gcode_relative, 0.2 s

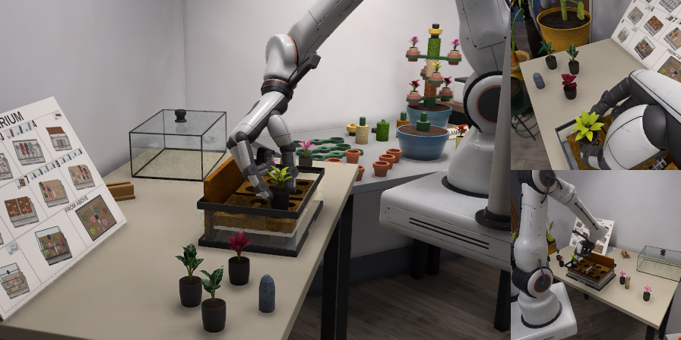R 297 356 115, -50 1 -87, 25 96 -13, 11, tips 21 41 177, 33 93 180, 8 52 100, -13 48 93, -28 49 85. Base. Camera -567 1185 526, 71 -64 -30, -67 -74 0

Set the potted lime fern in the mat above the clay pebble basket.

G91 G1 X2.1 Y0.6 Z-0.9 A0.0 B0.0 C0.0 S0.0
